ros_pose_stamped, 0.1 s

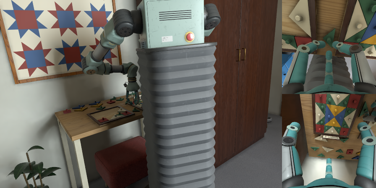R 521 26 234, 0 0 -100, 0 100 0, 142, tips 0 -82 147, 71 41 147, -71 41 147. L 370 168 66, 0 1 -100, 86 -51 0, 22, tips 0 19 146, 16 -10 146, -16 -9 146. Base. Camera -905 319 462, 95 -15 -26, -18 -98 -9
right_pose: {position: {x: 0.5209, y: 0.0262, z: 0.2344}, orientation: {x: 0.000, y: -1.000, z: 0.001, w: 0.001}}
right_gripper: {position: 0.1421}
right_thumb: {thumb_x: 0.0000, thumb_y: -0.0818, thumb_z: 0.1467}
right_index: {index_x: 0.0707, index_y: 0.0408, index_z: 0.1467}
right_middle: {middle_x: -0.0707, middle_y: 0.0408, middle_z: 0.1467}
left_pose: {position: {x: 0.3696, y: 0.1677, z: 0.0662}, orientation: {x: -0.870, y: -0.494, z: -0.001, w: 0.003}}
left_gripper: {position: 0.0217}
left_thumb: {thumb_x: 0.0000, thumb_y: 0.0187, thumb_z: 0.1463}
left_index: {index_x: 0.0164, index_y: -0.0095, index_z: 0.1465}
left_middle: {middle_x: -0.0163, middle_y: -0.0094, middle_z: 0.1463}
base: {forward: 0.0000, left: 0.0000, turn_left: 0.000}

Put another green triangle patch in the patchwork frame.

right_pose: {position: {x: 0.5211, y: 0.0258, z: 0.2342}, orientation: {x: 0.000, y: -1.000, z: 0.001, w: 0.001}}
left_pose: {position: {x: 0.3705, y: 0.1675, z: 0.0533}, orientation: {x: -0.869, y: -0.494, z: 0.000, w: 0.003}}
left_gripper: {position: 0.0219}
left_thumb: {thumb_x: 0.0000, thumb_y: 0.0189, thumb_z: 0.1463}
left_index: {index_x: 0.0165, index_y: -0.0097, index_z: 0.1464}
left_middle: {middle_x: -0.0167, middle_y: -0.0091, middle_z: 0.1463}
